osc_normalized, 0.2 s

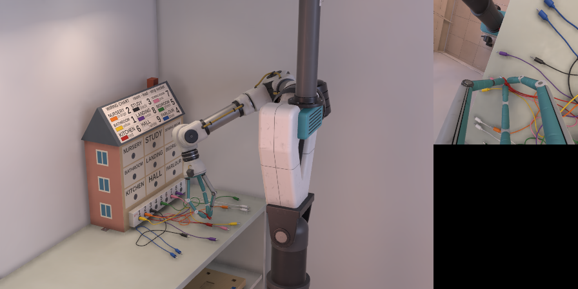R 416 -333 61, -33 7 -94, 93 -17 -33, 7, tips 0 -10 198, 10 5 199, -9 4 199. Base. Camera -472 1439 1011, 41 -85 -33, -90 -43 -1

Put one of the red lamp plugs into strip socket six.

[0.029, -0.035, 0.214, 0.053, -0.112, 0.239, 1.00, 0.000, 0.000, 0.000, 0.006, 0.008, 0.007, 0.000, 0.008, 0.000, 0.000, 0.000, 0.000]
